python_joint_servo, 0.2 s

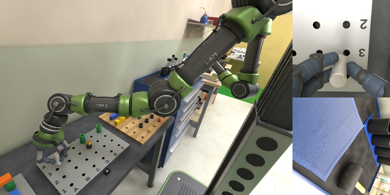R joints 31 -21 137 0 -108 -1, 382 -394 1094, 65 -37 -67, 58 -33 74, 126, tips 0 -75 146, 12 74 147, -12 74 147. L joints 35 26 60 -31 -62 -122, 531 590 934, 0 -4 -100, 11 99 -4, 8, tips 0 14 144, 12 -12 147, -12 -11 146. Torso joints 802. Base. Camera 80 728 1439, 45 -76 -47, -82 -56 11
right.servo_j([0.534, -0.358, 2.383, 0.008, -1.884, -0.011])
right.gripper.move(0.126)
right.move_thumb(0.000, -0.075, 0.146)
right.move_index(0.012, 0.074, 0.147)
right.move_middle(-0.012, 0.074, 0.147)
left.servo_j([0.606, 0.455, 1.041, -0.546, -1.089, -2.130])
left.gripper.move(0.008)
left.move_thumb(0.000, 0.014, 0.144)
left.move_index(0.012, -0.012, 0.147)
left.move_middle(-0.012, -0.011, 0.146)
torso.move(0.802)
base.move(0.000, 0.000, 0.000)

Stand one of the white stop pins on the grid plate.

right.servo_j([0.536, -0.358, 2.383, 0.008, -1.883, -0.012])
left.servo_j([0.618, 0.490, 0.965, -0.569, -1.058, -2.095])
left.gripper.move(0.000)
left.move_thumb(0.000, 0.006, 0.142)
left.move_index(0.012, -0.004, 0.144)
left.move_middle(-0.012, -0.005, 0.144)
